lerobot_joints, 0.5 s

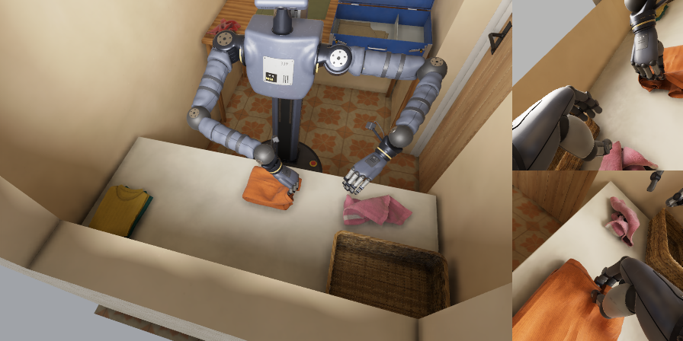R joints 71 9 -84 83 80 -61 -19, 474 120 60, 0 -11 -99, 1 99 -11, 0, tips 17 49 119, 21 62 126, 4 55 123, -13 54 122, -27 56 109. L joints 44 93 -52 112 117 -35 -37, 480 358 181, 20 -17 -97, -73 63 -26, 46, tips 15 -16 124, 21 -77 125, 4 -77 125, -13 -78 122, -28 -80 110. Torso joints 660. Base. Camera 1107 228 1110, -53 -20 -82, -27 96 -6
{"right_j1.pos": 70.5, "right_j2.pos": 8.6, "right_j3.pos": -84.4, "right_j4.pos": 82.6, "right_j5.pos": 80.3, "right_j6.pos": -60.7, "right_j7.pos": -19.0, "right_grip.pos": 0, "right_thumb_x.pos": 17.1, "right_thumb_y.pos": 49.2, "right_thumb_z.pos": 119.4, "right_index_x.pos": 20.8, "right_index_y.pos": 61.8, "right_index_z.pos": 125.8, "right_middle_x.pos": 4.0, "right_middle_y.pos": 55.4, "right_middle_z.pos": 122.9, "right_ring_x.pos": -12.8, "right_ring_y.pos": 54.0, "right_ring_z.pos": 121.8, "right_little_x.pos": -27.5, "right_little_y.pos": 56.0, "right_little_z.pos": 109.4, "left_j1.pos": 43.7, "left_j2.pos": 92.6, "left_j3.pos": -52.0, "left_j4.pos": 112.0, "left_j5.pos": 117.4, "left_j6.pos": -34.7, "left_j7.pos": -36.9, "left_grip.pos": 48, "left_thumb_x.pos": 14.8, "left_thumb_y.pos": -16.0, "left_thumb_z.pos": 124.4, "left_index_x.pos": 21.5, "left_index_y.pos": -76.9, "left_index_z.pos": 125.2, "left_middle_x.pos": 3.6, "left_middle_y.pos": -77.4, "left_middle_z.pos": 125.4, "left_ring_x.pos": -12.8, "left_ring_y.pos": -78.0, "left_ring_z.pos": 121.7, "left_little_x.pos": -28.0, "left_little_y.pos": -80.1, "left_little_z.pos": 109.6, "t1.pos": 659.5, "forward.pos": 0.0, "left.pos": 0.0, "turn_left.pos": 0.0}

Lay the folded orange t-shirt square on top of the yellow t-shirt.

{"right_j1.pos": 69.5, "right_j2.pos": 5.2, "right_j3.pos": -86.7, "right_j4.pos": 78.4, "right_j5.pos": 78.0, "right_j6.pos": -61.2, "right_j7.pos": -19.0, "right_grip.pos": 0, "right_thumb_x.pos": 19.0, "right_thumb_y.pos": 67.2, "right_thumb_z.pos": 109.3, "right_index_x.pos": 19.9, "right_index_y.pos": 40.9, "right_index_z.pos": 117.6, "right_middle_x.pos": 4.3, "right_middle_y.pos": 52.0, "right_middle_z.pos": 121.1, "right_ring_x.pos": -12.8, "right_ring_y.pos": 53.9, "right_ring_z.pos": 121.7, "right_little_x.pos": -27.5, "right_little_y.pos": 55.9, "right_little_z.pos": 109.4, "left_j1.pos": 43.7, "left_j2.pos": 92.6, "left_j3.pos": -52.0, "left_j4.pos": 112.0, "left_j5.pos": 117.4, "left_j6.pos": -34.7, "left_j7.pos": -36.9, "left_grip.pos": 48, "left_thumb_x.pos": 15.0, "left_thumb_y.pos": -16.1, "left_thumb_z.pos": 124.4, "left_index_x.pos": 21.4, "left_index_y.pos": -77.1, "left_index_z.pos": 125.2, "left_middle_x.pos": 3.6, "left_middle_y.pos": -77.5, "left_middle_z.pos": 125.4, "left_ring_x.pos": -12.7, "left_ring_y.pos": -78.0, "left_ring_z.pos": 121.7, "left_little_x.pos": -28.0, "left_little_y.pos": -79.9, "left_little_z.pos": 109.5, "t1.pos": 659.5, "forward.pos": 0.0, "left.pos": 0.0, "turn_left.pos": 0.0}
